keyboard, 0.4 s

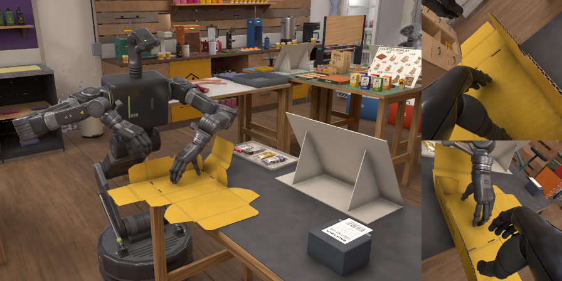R -277 511 1379, 18 98 8, 94 -14 -31, 56, tips 15 11 125, 21 82 125, 4 83 125, -12 83 122, -28 84 109. L -108 622 1395, 0 100 1, 86 -1 51, 96, tips 15 11 123, 21 -104 125, 4 -105 125, -12 -105 122, -28 -102 104. Base. Camera 643, -1 32 95, 100 2 0

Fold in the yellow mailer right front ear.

R> a46 f12 w20 i7 e14 l6 L> f20 w1 x1
